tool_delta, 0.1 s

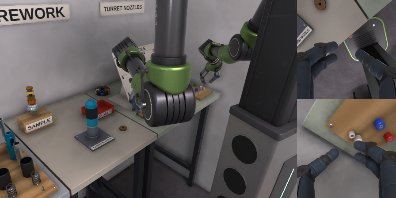R 384 531 1299, -7 95 32, -99 -3 -14, 25, tips 0 -22 145, 12 20 147, -12 21 146. L 9 452 787, 0 100 0, 100 0 3, 30, tips 0 24 145, 12 -23 147, -12 -23 147. Base. Camera 602, 3 46 89, 100 -6 0

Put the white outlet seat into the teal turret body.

R504508496495507482495t500503500i500496500m500498500 L500500500500500500501t500500501i500500500m500500500 B500500500
